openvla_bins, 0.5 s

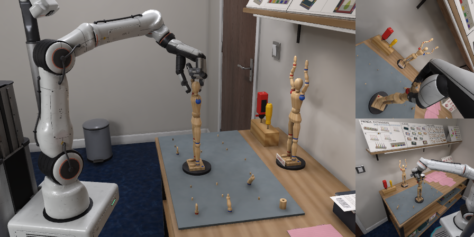R 62 -122 1314, 10 99 7, 99 -10 -1, 8, tips 22 45 177, 22 87 178, 9 62 105, -14 58 94, -30 55 85. Camera 697, -3 -94 -35

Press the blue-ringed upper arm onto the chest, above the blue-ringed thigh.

127 104 119 128 128 128 14 128 128 128 128 128 128 128 128 128 128 128 128 128 128 128
